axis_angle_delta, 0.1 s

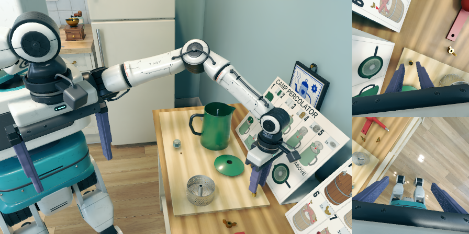R 372 29 352, 0 0 -100, 0 -100 0, 128. L 500 529 65, 0 0 -100, 0 -100 0, 35. Camera 784 -46 725, -65 52 -56, 62 78 1

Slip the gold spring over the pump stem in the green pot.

right position: 0.0 0.0 0.0; rotation: -0.03 0.09 -0.99 0.1
left position: -0.1 0.0 -0.9
